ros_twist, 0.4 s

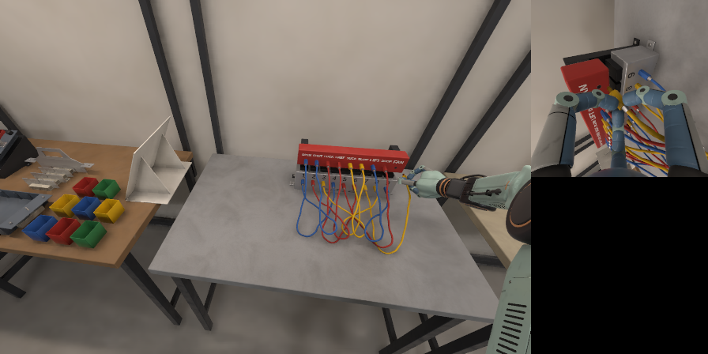R 727 -212 1024, 80 27 -54, -60 43 -67, 11, tips 0 -11 129, 14 5 131, -14 6 131. Base. Camera 53 222 1566, 75 11 -66, 14 -99 0

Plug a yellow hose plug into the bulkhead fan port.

twist: {linear: {x: 0.024, y: 0.053, z: 0.005}, angular: {x: 0.08, y: 0.04, z: 0.14}}
gripper: {position: 0.000}
thumb: {thumb_x: 0.000, thumb_y: -0.004, thumb_z: 0.002}
index: {index_x: 0.000, index_y: 0.000, index_z: 0.000}
middle: {middle_x: 0.000, middle_y: 0.000, middle_z: 0.000}
cmd_vel: {linear: {x: 0.000, y: 0.000}, angular: {z: 0.000}}
